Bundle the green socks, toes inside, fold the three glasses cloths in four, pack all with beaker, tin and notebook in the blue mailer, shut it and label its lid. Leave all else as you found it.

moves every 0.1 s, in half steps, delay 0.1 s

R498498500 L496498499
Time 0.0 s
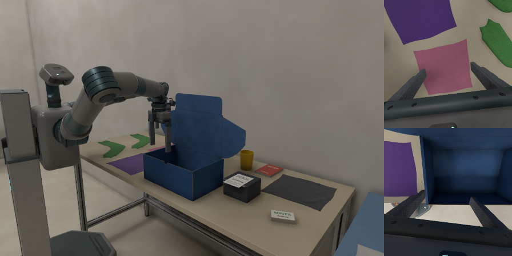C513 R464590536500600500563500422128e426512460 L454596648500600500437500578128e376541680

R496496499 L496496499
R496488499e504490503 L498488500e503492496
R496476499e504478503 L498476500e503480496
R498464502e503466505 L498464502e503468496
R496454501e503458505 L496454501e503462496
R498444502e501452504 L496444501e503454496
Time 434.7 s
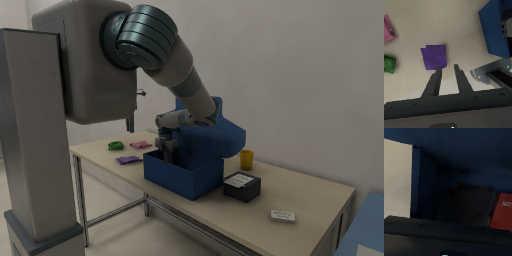C513 R472628554506600506573500432000e513537481 L417584589501600499554499416036e340481572

R500500498
R498506498
R499510496
R501512496
R503510496
R500506498
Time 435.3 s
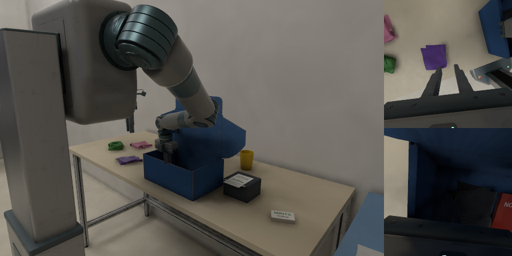C513 R472630554506600506573500432000e512538481 L416584589501600499554499416036e340481572

hold
hold
R502502498
R508500501
R512500504
R513500506
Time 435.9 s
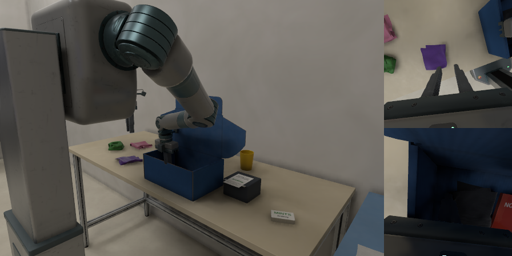C513 R472630555506600506573500432000e512538481 L416584589501600499554499416036e340481572

R514500504
R514500504
R514500504
R515498506
R515498506
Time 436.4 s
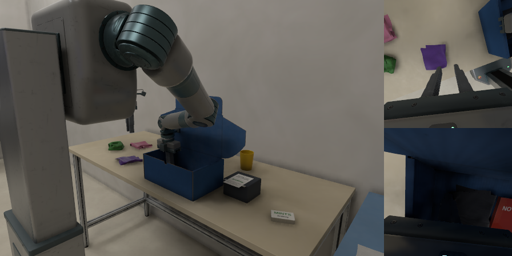C513 R475630556506600506573500432000e512537481 L416584589501600499554499416036e340481572

R515500506
R513500506
R511498506
R510498503
hold
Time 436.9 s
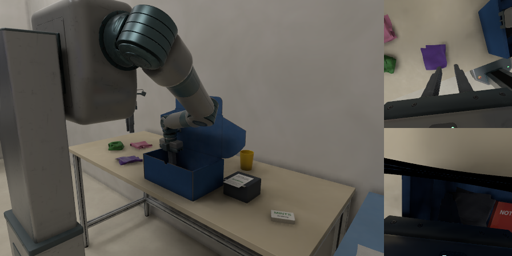C513 R478630558506600506573500432000e512537482 L416584589501600499554499416036e340481572

hold
R502498498
hold
hold
R501480496
R501460494500500500510
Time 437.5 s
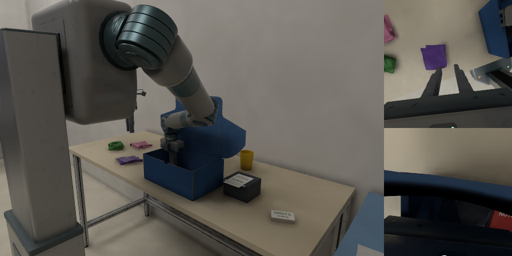C513 R478629558506600506573500432000e512536482 L417584589501600499554499416036e340481572

R504432488500500500508
R505414479498502502514
R507402463497504504500e559460494
R510400447495504505521
R515406436495504505500
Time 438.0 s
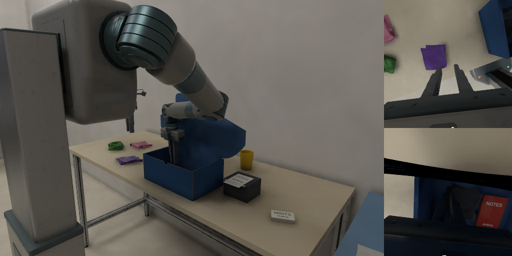C513 R480611553505600505572500430021e524529480 L417584589501600499554499416036e340481572

R522414430495506505509
R533426426495508503500
R542436421493508503507
R548446420493508503500e571480454
R548454422495508503503e567480453
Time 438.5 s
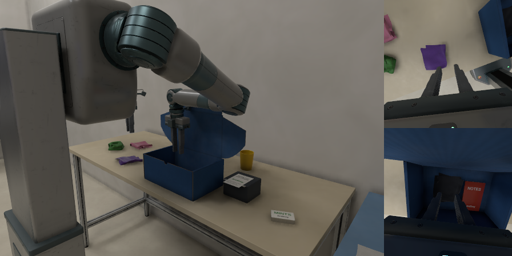C513 R487595537502600502568500427037e541524471 L417584589501600499554499416036e340481572

R539466437495506503500
R529476454
R514486474498502502500
R506494487
hold
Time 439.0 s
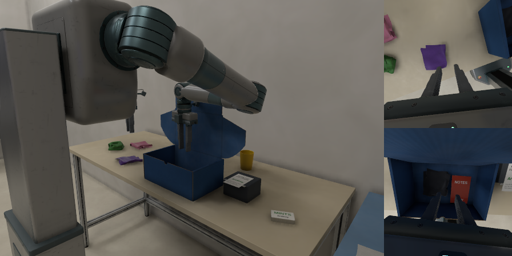C513 R493590528500600501566500425040e550522464 L417584589501600499554499416036e340481572

hold
hold
R511496481500500500503 L502502500
R525492465500498500507 L503506505502498500500
R545488442500494500500 L505512511
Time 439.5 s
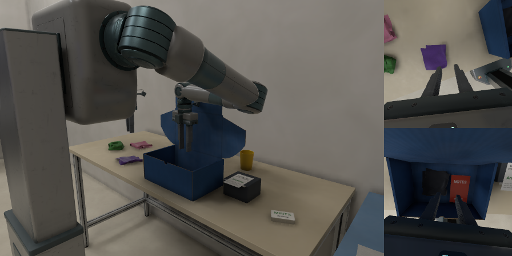C513 R495590526500600500566500425047e552522462 L417584590501600500554499416036e341481572

R559484426500490500505 L506518515502496502500
R569480413498490500500 L505522519
R572480407498490500505e567478415 L507524521500496500500
R574482406498490500500 L507524521500496500500
R574486406498488500506 L505526521502494500500
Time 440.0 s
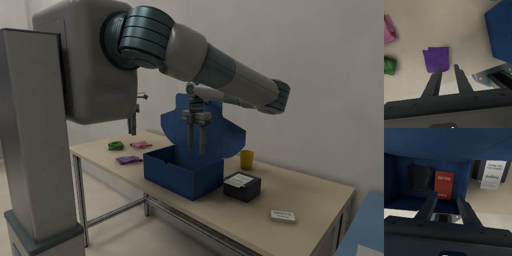C513 R510586508500600500571500430057e566519444 L418590594500600500557500418036e345482574

R574490408498488502500 L507528523502494500500
R574494408498486502508 L506530525502494500500
R578500408498484500500 L508534527500494498500
R582506407500482500507 L508540529501492496500
R584510409500482500500e533474384 L508544531501492496500
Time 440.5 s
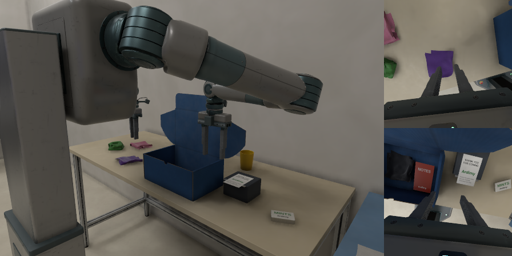C513 R527585488500600500579500439078e577515419 L420597601501600500561499421036e350485576

R586514411500482500507 L506546531501492496500
R585518415498482500500 L506548529501492496500
R586522420498482500506 L508548529503492496500e537520511
R586524425500482500500 L508546525503492496500
R585526429500482498500 L509544522
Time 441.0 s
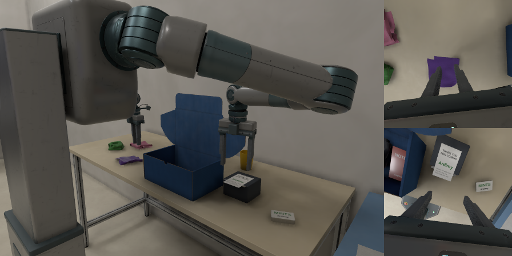C513 R546590470500600500587500451091e582510393 L421609608503600500566498425036e357490579

R588534436500482498500 L510540518500496498500
R593544445500482500504 L512538516
R598556452500484500500 L510536514
R599566458500484500503e493502463 L510538514502500500500
R592574467500484498500e495506481 L508538511
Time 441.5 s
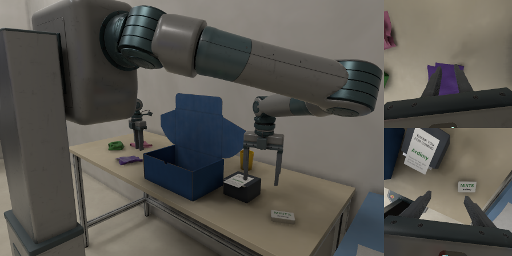C513 R567601458499600499593501463098e580509378 L424618612504600500567497426036e364495580

R583578474500484498500 L505540509
R565582481500486498500 L503540505
R548582487500490498500 L500538502
R533568493500492498500 L500532500
R521550495 L498522500
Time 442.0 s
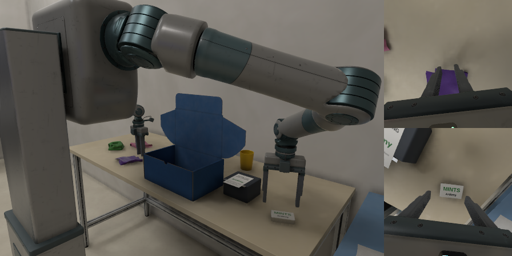C513 R582619454499600499596500472098e579514378 L425627613504600500567498426036e369501580

R512528498 L498512500
hold
R500500498
hold
hold
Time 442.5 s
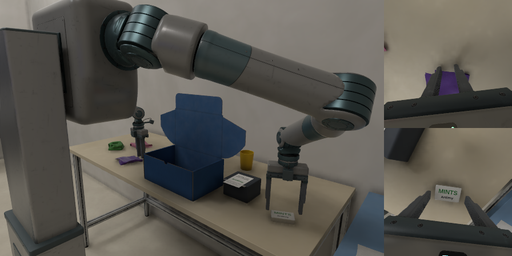C513 R583622454500600499596500473098e579515379 L425629613504600501567498426036e369502580

hold
hold
R498498500 L498498500
R498498502
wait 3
R498508498 L498500500
R498516498 L496502499
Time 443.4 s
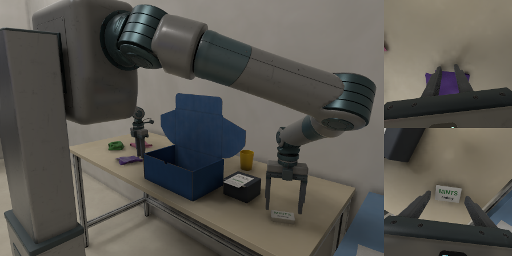C513 R583622454500600499596500473098e579516379 L425629614504600501567498426036e369502580

R498530498502498500500 L496504499
R500536498 L496504499
R500534498 L498504500498500498500
R500524500 L498502500
hold
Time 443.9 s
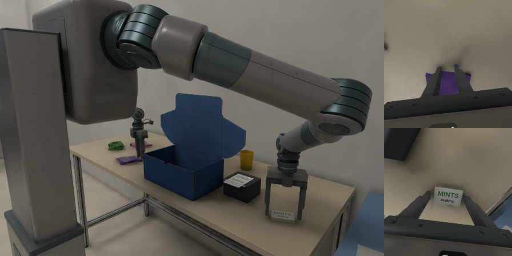C513 R583629454500600500597500474098e578519380 L424630614504600500567497426036e369504580

R498504498
hold
hold
hold
R498498498500500500496
hold
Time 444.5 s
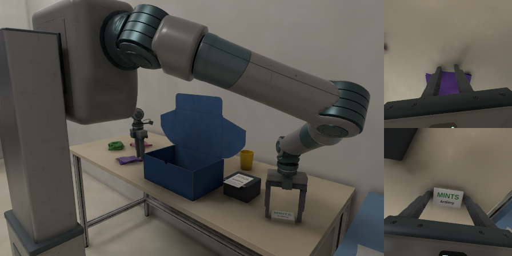C513 R583630454500600500597500474096e577520381 L424630614505600500567497426036e369504580

R498498500500500500496
hold
R500498500502500500496
R500498498
R500498498500500500496
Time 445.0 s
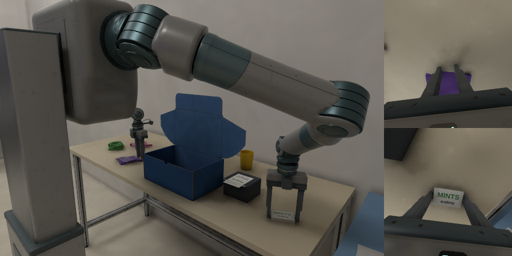C513 R583630454500600500597500474086e577520380 L424630614505600500567497426036e369504580

R498498498
R498498500500500500496
hold
R498498498500500500496
hold
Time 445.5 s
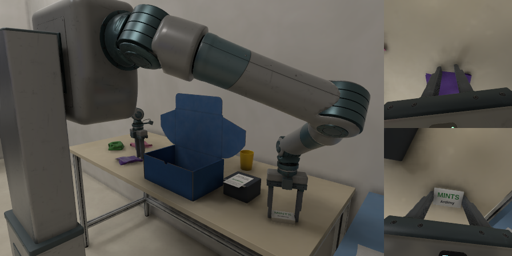C513 R583630454500600500597500474079e577520380 L424630614505600500567497426036e369504580

hold
hold
L498498498
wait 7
L500500498
L500502498
hold
L498502498
L498502500
L495502503
L493500507
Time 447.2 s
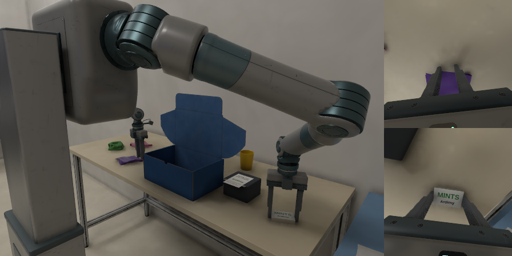C513 R583630454500600500597500474079e577520381 L424631614505600500567497426036e370504580

L491502509
L490502511
L490502511
L490502511
L489502508
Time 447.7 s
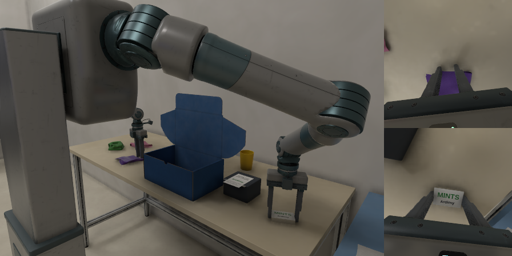C513 R583630454500600500597500474079e577520380 L423630617505600500567497426036e369505580

L489502508
L489502508
L491502509
L490502511
L491502509
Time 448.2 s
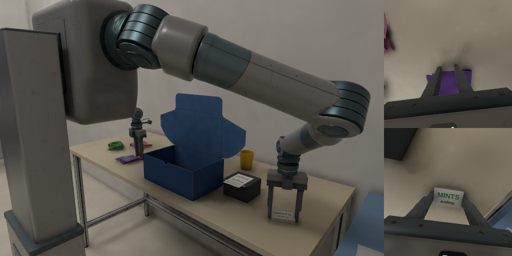C513 R583630454500600500597500474079e577520380 L421630619505600500567497426036e369505579

hold
hold
hold
R498486500 L497486495
R498472500500500498500 L497470493500502500500
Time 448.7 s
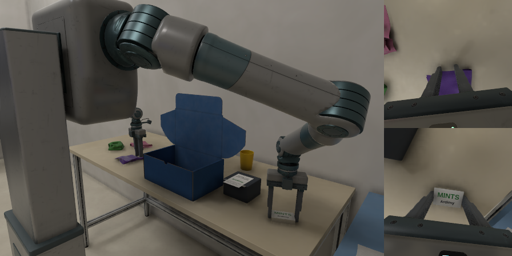C513 R583630454500600500597500474079e577519380 L420630620505600500567497426036e369505579

R498450502500502498500 L497452490502502502500
R494432501e510468489 L497444481502504502500
R486420502500504500500e512460490 L498450457501506504500
R478416501500506500500 L496464433499508506503
R469418504500508500500 L494478416499510506500
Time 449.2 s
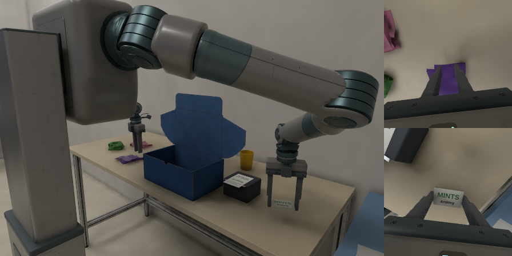C513 R581616455501600500596499472079e579512377 L420620613502600501564499423039e362498579

R463422505500508500500 L490486418499508506500e482480497
R454430510500510502500 L490494432499508504500
R448436513500512502500 L492500446
R439444517500514502500 L490506458502504502500
R432448521500512500500 L489508464
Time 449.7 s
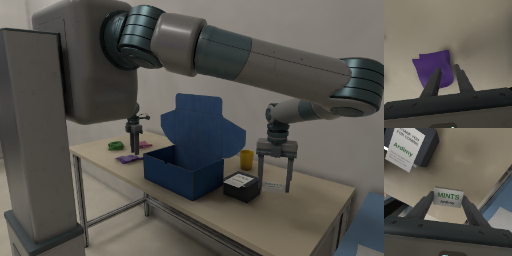C513 R571600457501600500593500464079e580508376 L418619599499600501560501420039e358495578

R430452522500512500500 L490510470504504503500
R434458521500512500500 L490510472
R447468517500510502500 L493506479
R464476511 L494504483
R481486505
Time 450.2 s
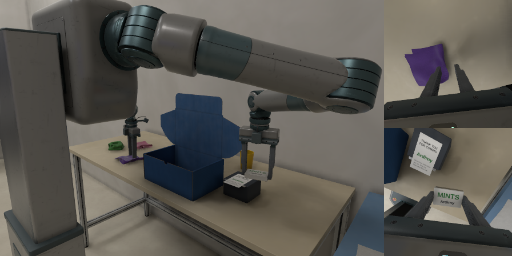C513 R558592462501600500590500456079e581508381 L416622594498600503558503419039e357496578

R492492501500502500500
hold
hold
hold
R485498506500502500500
R467496515500504500500e503502533
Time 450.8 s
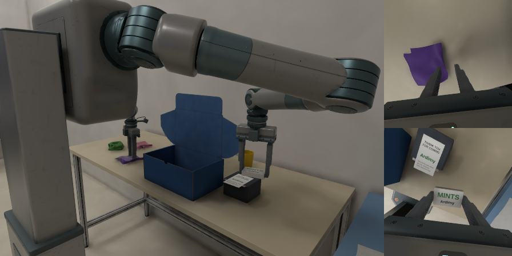C513 R557591463500600500589500455079e581508382 L416622593498600503559503419039e357496578

R445492530500508500500 L500498500
R427488542500510500500 L498500502
R414488548500512500500 L498500502502498500500
R408488551500512502500 L498500502
R408488551500514502500 L500500502500496500500
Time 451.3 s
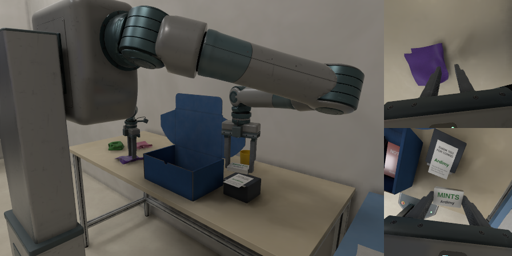C513 R541589472501600500586499449079e581512398 L416622594498600503559504420039e357496578

R407488553500514502500
R411490556500514500500 L500500502
R413492558500512500500e475522605 L500500502500498500500
R412496564502512500500e468520611 L497500504
R409500570502510502500
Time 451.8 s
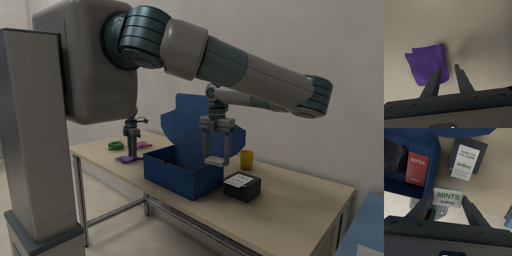C513 R521588485500600500580500440079e576517421 L416623595498600503561503421039e357497578

R406504577502510502500 L497500504
R405506581500508500500 L497500504
R410508578502508500500 L497500504
R419512569502508500500 L497502504502500500497
R442518550502508500500 L499502504
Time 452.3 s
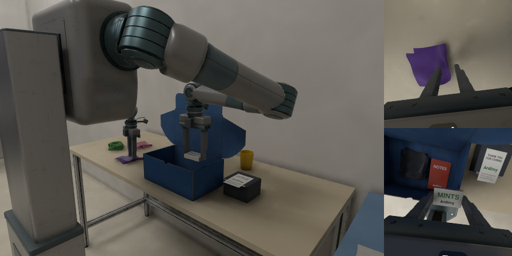C513 R501590503500600500575500434079e563524445 L415623597498600503561503421036e357497578

R463530531502506500500 L500502502
R482558516 L500504502
R491586507e476542499 L500508500
R496606501e475550490 L500512500
R496612499e475550488 L498514498
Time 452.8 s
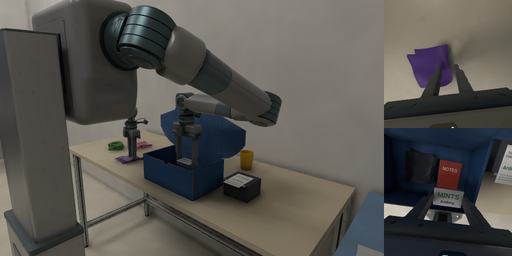C513 R496604508500600500574500432079e557532449 L415625598498600503561504421036e358498578

R498606498 L498516498
R498592498 L498516498
R500570498 L500514498500500500500
R501550496 L500510498
R501526496
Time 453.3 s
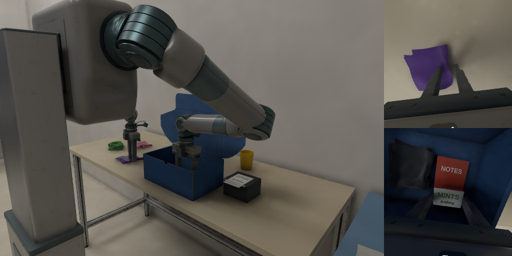C513 R495624508500600500574500432079e552541446 L415629598498600503561504421036e360500578

hold
R500500498
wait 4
R503498496500502500500
hold
hold
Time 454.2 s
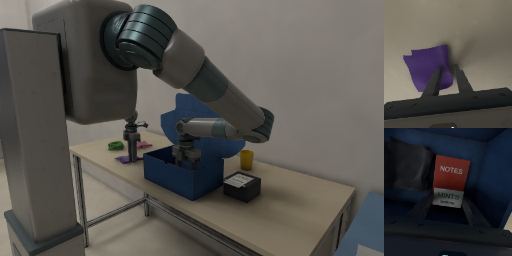C513 R496625508500600500573500432079e552542446 L415629598498600503561504421036e360500578

L501498496
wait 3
R498502498
R498506498
R500510498
R500510498
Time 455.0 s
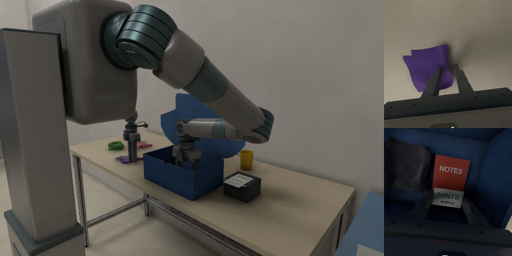C513 R495626508500600500573500432079e551543445 L415629598498600503561504421036e360500578

R500498498
hold
hold
hold
hold
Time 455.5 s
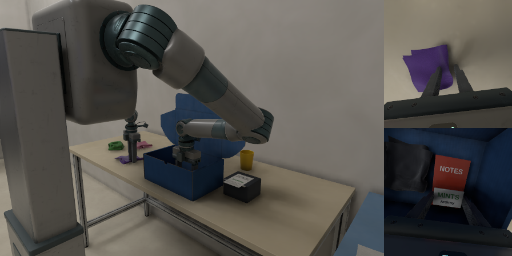C513 R495626508500600500573500432079e551543445 L415629598498600503561504421036e360500578

hold
R501498496500500500512
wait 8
L500498498
L500500498
hold
L501500496
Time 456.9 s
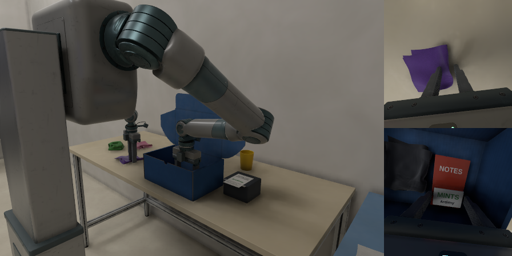C513 R496626508500600500573500432091e551543445 L415630598498600503561504421036e360501578

L501500496
hold
L500500498
L498500498500500500496
L498500500
